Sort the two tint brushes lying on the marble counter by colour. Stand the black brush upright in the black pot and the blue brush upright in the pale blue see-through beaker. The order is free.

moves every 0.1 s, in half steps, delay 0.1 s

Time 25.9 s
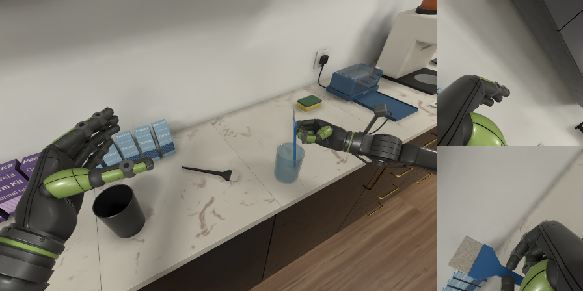C541 R547600372400501493493516598002t517531607i519552607m507545565r490543558l479541553e665605320 L466543305576494565565514425096t515512623i521394624m504394625r487393622l472396602e452593193

R502512498e494520489
R502506498e494518491
Re497506496
hold
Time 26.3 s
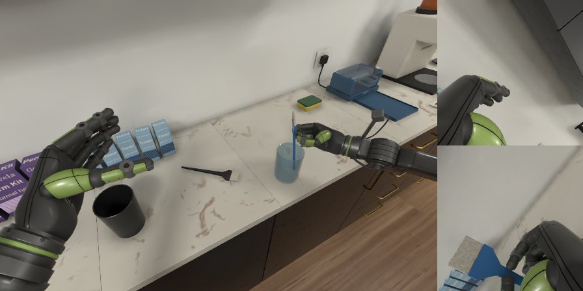C541 R547602372400501493493516598002t517531607i519552607m507545565r490543558l479541553e664608318 L466543305576494565565514425096t515512623i521394624m504394625r487393622l472396602e452593193

R502498500
hold
Ri500498499m500500501r500499500 Lm500501500
Li498500500m500515500r500508501l500501501
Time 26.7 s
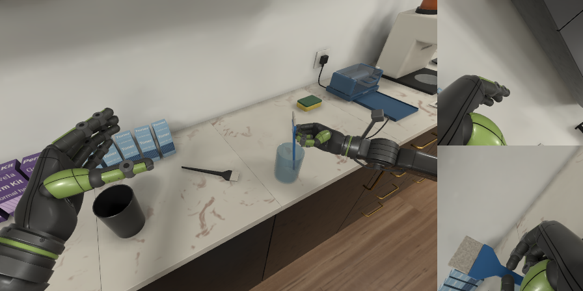C541 R547602372400501493493516598002t517531607i519552607m507545565r490543558l479541553e664608318 L466543305576494565565514425096t515512623i521394624m504394625r487393622l472396602e452593194

Li496500500m500547485r500538496l502520507
Li495500500m501555465r502563471l505552498
Lm502543453r502555450l507563471
Li498500500m502519463r503528451l505543452
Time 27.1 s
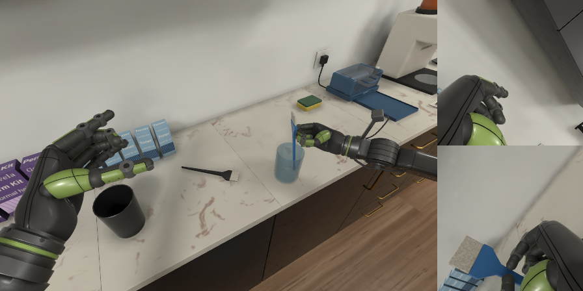C541 R547602372400501493493516598002t517532606i519553608m507544566r490542559l479541553e664608318 L466543305576494565565514425077t515512623i517395624m505446602r488446607l475433607e452593194

Ll502514460
Ll500500481
Lr500500497
Rt500501499i500498499 L505504505499500506500t500489501i499511501r500500498
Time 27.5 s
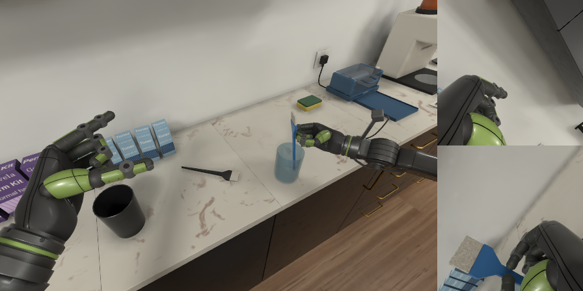C541 R547602372400501493493516598002t517532606i519553608m507544566r490542559l479541553e664608318 L466543305576494565565514425072t515512623i516395624m506457575r490460568l478461561e452593193

R502498498t500500501i500499500 L508516515497502517500
Rt500498500i500502500 L513530528492504528500t500487501i500513501
Rt500495500i500505500 L519544543490504540500t500490497i500513490
Rt499490500i498515500m500500502r500500502l500500502 L522552551489504546500t500488490i500513486
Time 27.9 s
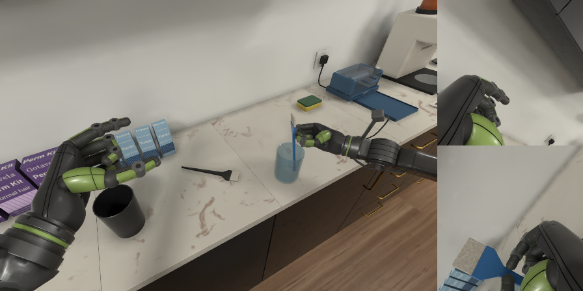C541 R547602372400501493493516598003t517531607i519554608m507545566r490542559l479541553e664608318 L467548310577508563560521423052t515500624i515408625m506457575r490460566l478462560e451592196

Rt498483505i496525502m500499505r500500503l500500503 L523554553488506549500t501487483i501511483
R502496498500500502500t497488504m499500506r500500504 L522554551488506549500t501491485i502509490
Rt499491502i498513502m499499505l500500503 L522554551488504551500t501490491i501503496
Rm500500503r500500502 L524554551488504551500t500496496i501503499
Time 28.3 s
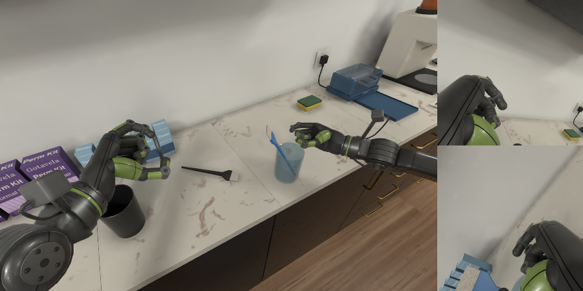C541 R547602372400500493493516598030t515515611i516578610m506544571r490542562l478540556e664609318 L472562322571542557546534418029t516485608i516424608m506457575r490460566l478462560e448590207

Rm500500502r500500502 L524554551488506549500t500497499i500502500
Rt500500499l500500501 L524554551488506549500i500503499m500500499l500499499
Rm500500501r500500502 L524556551488504549500t500493499i501508498m500500497r500500498l501499498
Rr500499501 L524556551488504549500t500499500i500502500m500500499r500500499l501500499
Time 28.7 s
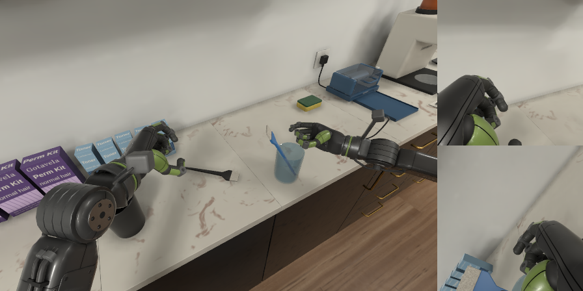C541 R547602372400500493493516598033t515513610i515580611m506544574r490542564l478540558e664609317 L476576333552570549528540413024t516481606i517427607m506457574r490460566l478461560e447591222

Rr500499501l501499501 L522556549488504549500t500494499i501506499m500500498r500500498l500500498
R508498497r500499501 L524556549490506548500t500502500i499497501m500500502r500500501l500500501
R520498497 L524558549490506550500
R536494496e526490484 L524558547488504551500t500503501
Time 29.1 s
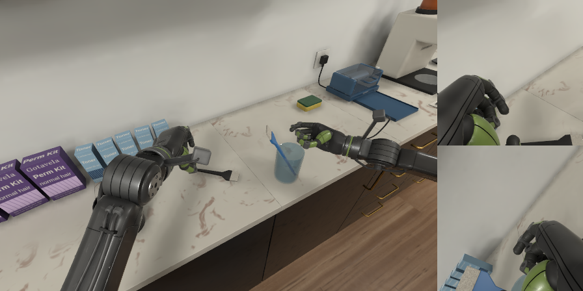C541 R548602372400500493493516598033t515514609i515580611m506544574r490540566l479539559e664608317 L480590345524588540510539408018t516477606i517431607m506457573r490460565l479461559e449591236

R554490495500500498500e539482475 L524558547488504549500
R573482500498508490500e552466471 L524560547488506549500
R592470507498520478500e561452466 L522562545488506549500i500499500
R602460514499528468500e564428471 L521562543490506548500
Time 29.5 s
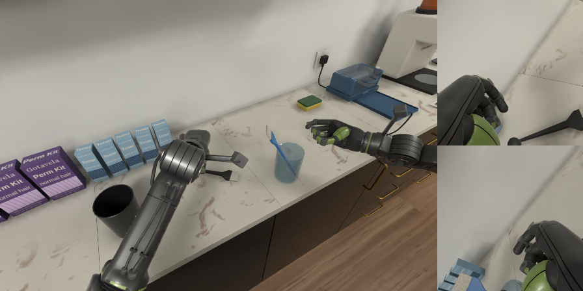C541 R562600373400506498499517598033t515514609i515580611m506544574r490540566l479539559e673604312 L484604355490595531493530405022t516479607i517428607m506457574r490460566l479461560e454591251

R600454518498530464500e562398482 L521562543490506550500
R593450521497528466500e552386485 L519564540490504548500
R583448525497526468500e530422487 L516562534489504544500
R575450524499526470500 L513560530490506540500
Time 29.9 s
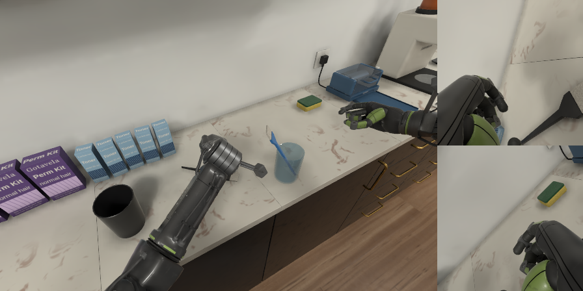C541 R584591379407531518524516596033t515514609i515580611m506544574r490540566l479539559e686584307 L487618365457587524480516403022t516479607i517427607m506457574r490460566l479461560e463592264

R564456520498522476500 L510554523492506536500
R554462518499518480500 L508548515495504529500
R541470514499514484500 L505540507497502517500
R528478508500510490500 L502530502
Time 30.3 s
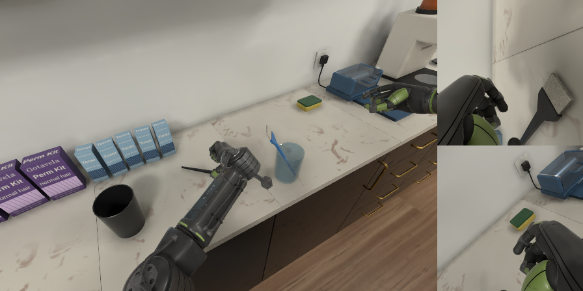C541 R597583384417547531540511591033t515514609i515580611m506544574r490540566l479539559e688578305 L488630370438575520474505404022t516479607i517427607m506457574r490460566l479461560e471594271

R512488502 L500514500
R502496498500502498500
R500498498
hold
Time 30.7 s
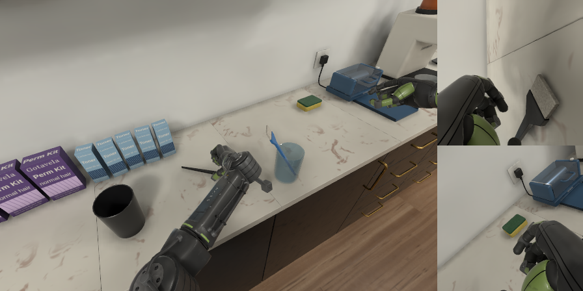C541 R600581385420550533544510589033t515514609i515580611m506544574r490540566l479539559e688577306 L489633370437575520474504404022t516479607i517427607m506457574r490460566l479461560e473596272

hold
hold
R497496494 L499496494
hold
L497496496
